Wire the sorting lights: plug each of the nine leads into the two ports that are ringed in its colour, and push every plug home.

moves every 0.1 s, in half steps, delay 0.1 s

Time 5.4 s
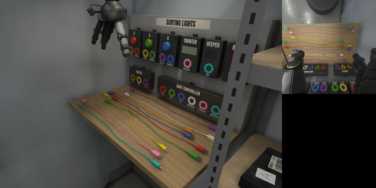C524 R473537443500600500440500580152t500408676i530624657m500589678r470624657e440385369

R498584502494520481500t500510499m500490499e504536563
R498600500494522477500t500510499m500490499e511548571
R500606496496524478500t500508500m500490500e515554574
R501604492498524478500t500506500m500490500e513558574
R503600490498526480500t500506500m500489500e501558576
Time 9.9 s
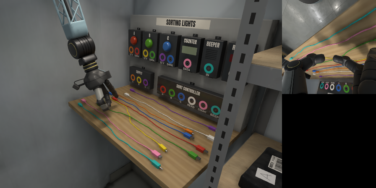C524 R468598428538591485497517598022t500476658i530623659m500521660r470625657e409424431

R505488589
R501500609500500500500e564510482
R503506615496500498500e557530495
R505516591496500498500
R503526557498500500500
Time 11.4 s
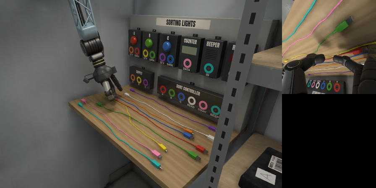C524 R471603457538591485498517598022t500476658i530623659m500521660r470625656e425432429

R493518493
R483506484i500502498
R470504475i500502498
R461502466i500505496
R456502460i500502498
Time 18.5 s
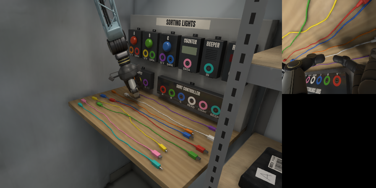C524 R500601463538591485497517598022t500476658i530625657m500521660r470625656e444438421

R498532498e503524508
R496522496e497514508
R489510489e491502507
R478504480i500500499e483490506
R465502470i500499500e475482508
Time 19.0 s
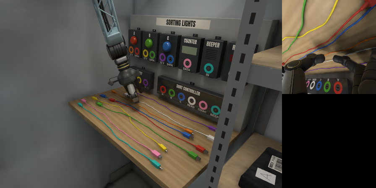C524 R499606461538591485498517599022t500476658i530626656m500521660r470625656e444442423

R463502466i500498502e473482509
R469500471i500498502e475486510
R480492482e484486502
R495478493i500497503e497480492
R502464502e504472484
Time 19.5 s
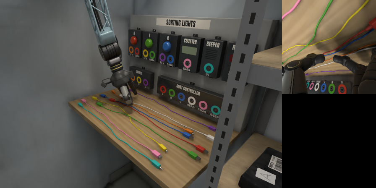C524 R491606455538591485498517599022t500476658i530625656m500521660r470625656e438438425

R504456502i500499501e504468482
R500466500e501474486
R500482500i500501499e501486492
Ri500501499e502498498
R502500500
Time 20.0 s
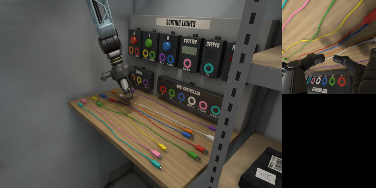C524 R492598455538591485498517598022t500476658i530624657m500521660r470625656e438432422

hold
hold
hold
R500498502500506500500
R498492504500514500500
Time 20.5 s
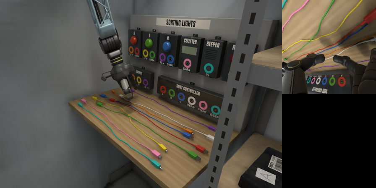C524 R492598455538591484498518598022t500476658i530625657m500521660r470625656e439432421

R493484505498524502500
R489478507498532504500
R483478512498536504500
R478482516500536502500
R476488522500536500500
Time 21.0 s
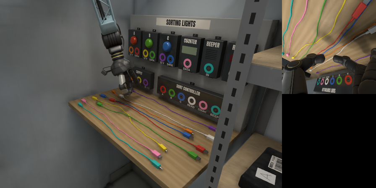C524 R489594457531592475522519596022t500476658i530625657m500521660r470625656e441432420

R475490528500536500500
R477496534500536500500
R478500542500536498500e498534518
R481506554500536496500
R485512567500536498500
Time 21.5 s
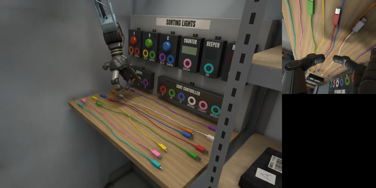C524 R483593466523592467551518584022t500476658i530625657m500521660r470625657e440437423

R493522576500536498500
R497530574500534500500
R499534554500526500500
R501532530500516500500
R501520510
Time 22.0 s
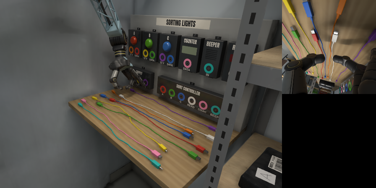C524 R481599482513591461573518566022t500476658i530625657m500521660r470625656e439455431

R502508502502502498500
hold
R500498498
hold
hold
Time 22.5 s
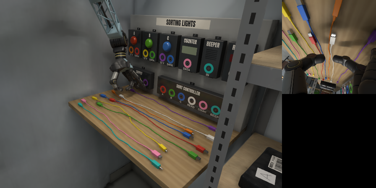C524 R481601483513591461574517565022t500476658i530625657m500521660r470625657e439459432

R498510500500500502500
R498522500
R498530500
R498526500
R493516493
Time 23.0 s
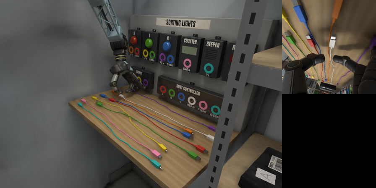C524 R481605483512591461574518565022t500476658i530625657m500521660r470625657e439462432

R485506485
R472500473
R461500466i500498502
R458500462
R459500464i500497503e492468495
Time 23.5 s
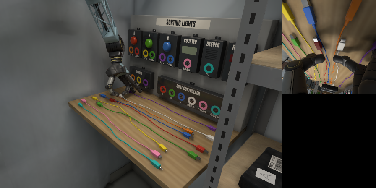C524 R475606478513592462574517565022t500476658i530626655m500521660r470625657e438458432

R465500468
R472498475
R487486487
R500470498
R506458505
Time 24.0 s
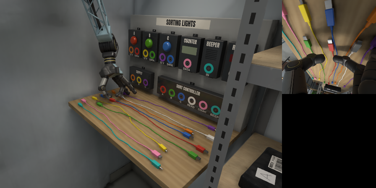C524 R468605472513592462574517565022t500476658i530624657m500521660r470625657e435451431

R502458502i500500499
R500472500i500501499
hold
hold
hold
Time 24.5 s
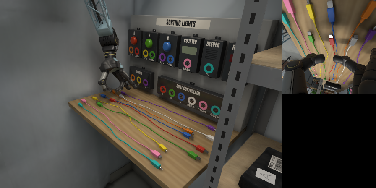C524 R469598472512591461574517565022t500476658i530625657m500521660r470625657e435445430

R500498500
hold
R500500500500498500500
R502498502500492500500
R504496504502484500500
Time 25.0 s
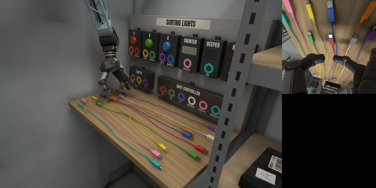C524 R469598472513591461573518566022t500476658i530625657m500521660r470625657e435445430

R504494504502474498500
R504494504504466496500
R505494507504462496500
R506494505504462498500
R506494505504462498500
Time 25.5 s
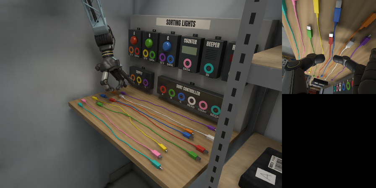C524 R470597474523592468554515583022t500476658i530625657m500521660r470625657e432441430

R505492507506462499500
R503494506506462499500e493474491
R503494506506464499500
R504496502504476498500
hold
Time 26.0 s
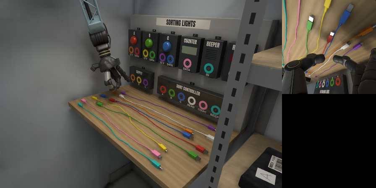C524 R472595476533593482524510596022t500476658i530625657m500521660r470625657e430435428

hold
hold
hold
R500500500
R500500502500492500500
R502498502502478500500
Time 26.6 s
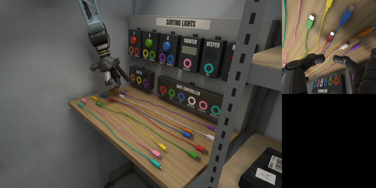C524 R472595476533593483523510597022t500476658i530625657m500521660r470625657e429434428

R504496504504466500500
R504496504504462500500
R503498506504462500500
R503498506504462500500
R503496506504460500500
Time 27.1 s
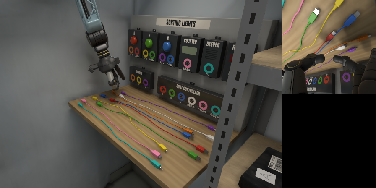C524 R473595477536593494496507600022t500476658i530625657m500521660r470625657e428430427

R503496506506460503500
R501498506506462503500
R503498508504462502500
R503498508504462502500
R503498508504462502500e509492493
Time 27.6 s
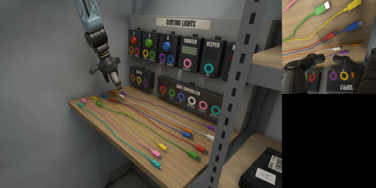C524 R473594479534594510462504593022t500476658i530625657m500521660r470625657e427426425

R503500506504462502500e507494495
R503500508504462502500
R503500508504462504500
R503500508504462504500
R505500509504464504500e530500483
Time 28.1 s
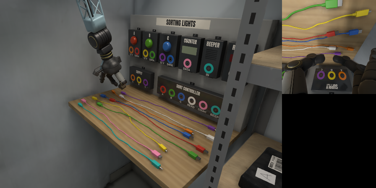C524 R474594482526594523433500575022t500476658i530625657m500521660r470625657e430425423

R505502509504468502500e530504485
R503500512504470502500e491506507
R503502508504468504500e463508525
R499500510501462506500e465510527
R501502512500460504500e493514513
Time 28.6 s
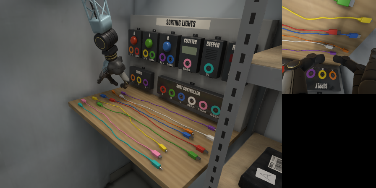C524 R475594484516593532415496553022t500476658i530625657m500521660r470625657e432426422

R509502513502462504500e514514501
R511504513502462504500
R506502517502462504500
R504504518502460504500
R509504515502460504500
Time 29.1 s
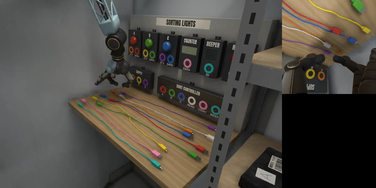C524 R475595488500594535402493521022t500476658i530625657m500521660r470625657e432430425

R509506515502462504500
R506506517502462504500
R506506519502462504500
R508508517502462504500
R510510519502462504500
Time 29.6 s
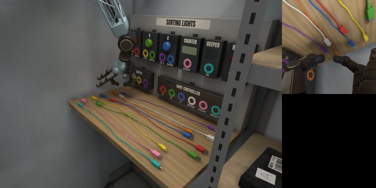C524 R477596492485593533402489486022t500476658i530625657m500521660r470625657e436438426

R508514517502462504500
R506516519502462504500
R506520517502462504500
R507524515500462504500
R507528513500464504500e520562506
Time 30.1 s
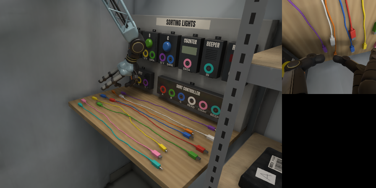C524 R478600497471592526413486453022t500476658i530625657m500521660r470625657e440450428

R505530511500472502500e516556506
R504528504500482502500e514544501
R500520502
hold
hold
